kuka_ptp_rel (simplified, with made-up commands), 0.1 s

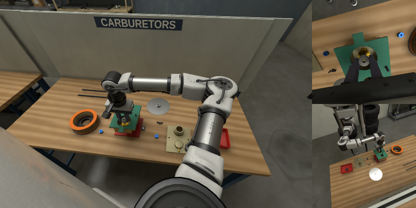R joints 8 95 -90 117 -85 87 -90, 511 341 129, 0 1 -100, -33 94 1, 25. Torso joints 648. Base. Head 26 47. Camera 242 35 640, 61 30 -73, 44 -90 0

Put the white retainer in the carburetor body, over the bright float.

PTP_REL {A1 0.02, A2 -0.10, A3 -0.17, A4 0.04, A5 -0.17, A6 -0.11, A7 0.01}
GRIP(0.0)
